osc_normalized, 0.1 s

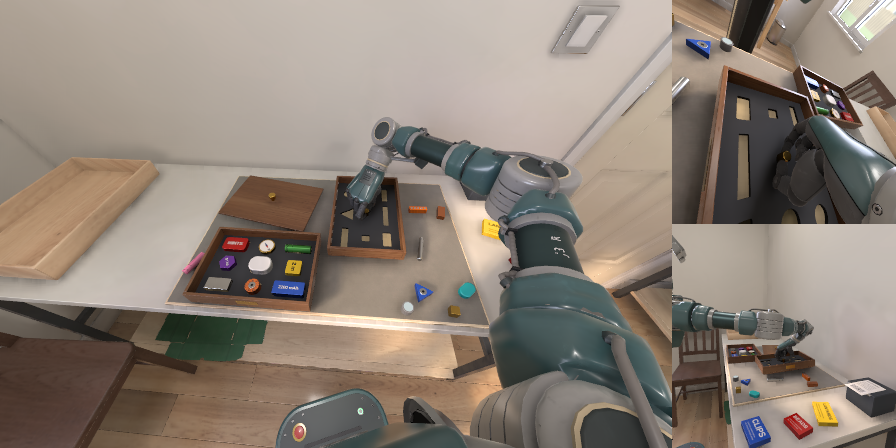R 547 -216 36, 1 0 -100, -62 79 0, 3, tips 18 33 106, 19 59 109, 6 44 63, -10 41 56, -22 41 51. Base. Head -14 49. Camera 130 -24 515, 63 -16 -76, -25 -97 0

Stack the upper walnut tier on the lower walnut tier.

[-0.002, 0.002, 0.013, 0.000, 0.000, 0.000, 1.00, 0.000, 0.000, 0.000, 0.006, 0.000, -0.003, 0.000, 0.000, 0.000, 0.000, 0.000, 0.000, 0.000, 0.000, 0.000, 0.000, 0.000, 0.000, 0.000, 0.000]
